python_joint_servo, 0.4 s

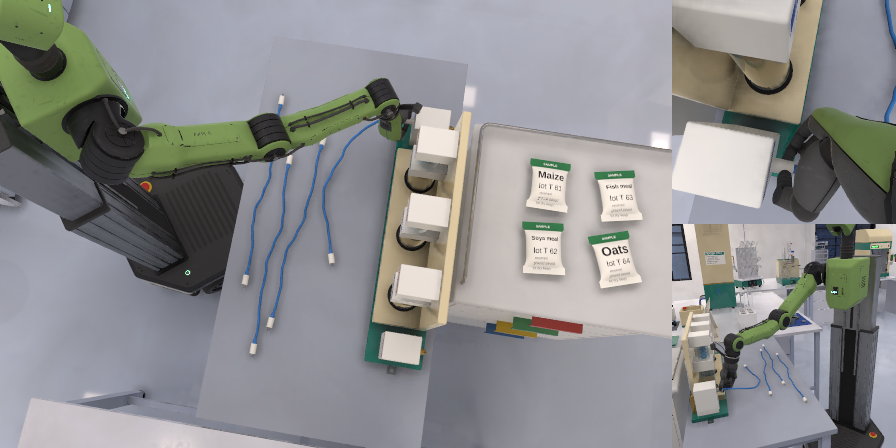R joints 51 7 39 -75 146, 724 -254 101, 71 23 -66, -52 -46 -72, 2, tips 16 34 106, 19 58 108, 6 45 62, -10 43 55. Torso joints 739. Base. Camera 263 -705 1533, 10 20 -97, 87 -48 -1
arm.servo_j([0.885, 0.117, 0.685, -1.309, 2.548])
arm.gripper.move(0.002)
arm.move_thumb(0.016, 0.034, 0.106)
arm.move_index(0.019, 0.058, 0.108)
arm.move_middle(0.006, 0.045, 0.062)
arm.move_ring(-0.010, 0.043, 0.055)
torso.move(0.739)
base.move(0.000, 0.000, 0.000)

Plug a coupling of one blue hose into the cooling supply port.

arm.servo_j([0.878, 0.112, 0.699, -1.319, 2.551])
arm.gripper.move(0.004)
arm.move_thumb(0.016, 0.032, 0.106)
arm.move_index(0.018, 0.059, 0.108)
